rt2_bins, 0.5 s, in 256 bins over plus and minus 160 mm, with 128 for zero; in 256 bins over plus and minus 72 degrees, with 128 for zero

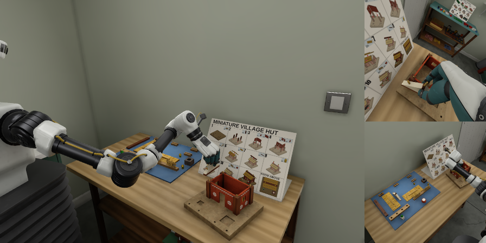R 408 -692 158, 21 -1 -98, -31 -95 -5, 3, tips 16 34 125, 16 58 126, 7 45 64, -10 42 57, -22 41 52. Base. Camera -448 -911 665, 87 36 -33, 36 -93 -5

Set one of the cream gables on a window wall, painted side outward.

0 115 114 130 122 125 113 255 128 128 128 128 128 128 128 128 128 128 128 128 128 128 128 128 128 128
